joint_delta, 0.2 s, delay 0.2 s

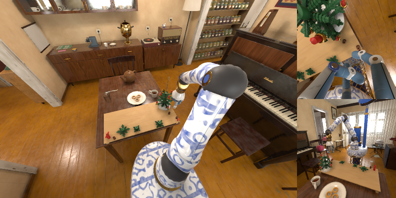R joints 60 22 32 111 -11 48 130, 427 -220 187, 7 3 -100, -89 -45 -8, 34, tips 0 29 103, 20 11 147, -20 12 147. Torso joints 514. Base. Head -18 47. Camera 16 126 778, 65 -21 -73, -31 -95 0

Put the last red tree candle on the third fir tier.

R422566411540350484641499t500500501i500499500m500499500 B500500500
